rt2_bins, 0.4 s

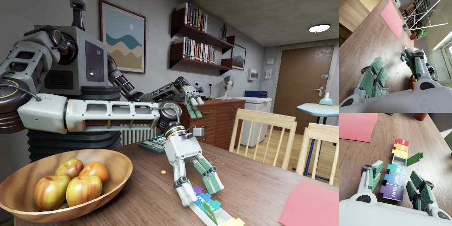R 609 -554 39, 40 -63 -66, -85 -52 -1, 71. L 645 -172 186, 25 -85 -46, -3 -48 88, 60. Camera 524 -910 291, 0 99 -17, 100 1 4

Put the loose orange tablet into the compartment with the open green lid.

0 113 149 157 129 128 133 148 128 128 128 128 128 128 119
